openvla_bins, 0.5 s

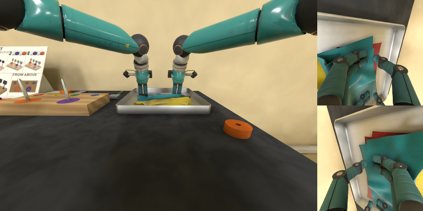R 88 -71 569, 0 61 79, 0 79 -61, 11, tips 0 -16 146, 12 13 146, -12 13 146. L -72 -68 559, -1 61 79, 3 -79 61, 11, tips 0 15 145, 12 -13 146, -12 -13 146. Base. Head 0 20. Camera 156, 0 -94 -34

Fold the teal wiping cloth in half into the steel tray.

128 128 128 128 128 128 31 128 128 128 128 129 129 128 129 129 117 129 126 128 128 128 30 128 128 128 128 127 129 128 126 128 128 128 128 128 128
